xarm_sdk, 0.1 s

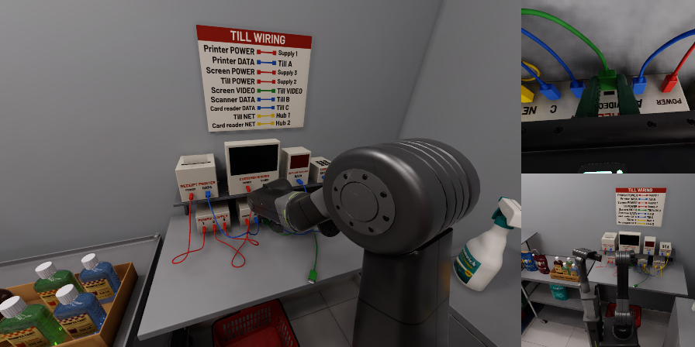R 189 564 961, 13 48 -87, -97 25 -1, 20. Base. Head 60 24. Camera -124 82 1426, 46 79 -41, 86 -51 0
arm.set_servo_cartesian([189.2, 564.4, 961.0, -179.6, 30.0, -104.1])
arm.set_gripper_position(152)
base.move(0.0, 0.0, 0.0)
head.move(59.6, 24.0)

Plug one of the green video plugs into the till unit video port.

arm.set_servo_cartesian([192.1, 572.8, 961.3, -179.6, 29.9, -104.1])
arm.set_gripper_position(0)
base.move(0.0, 0.1, 0.0)
head.move(59.5, 24.1)
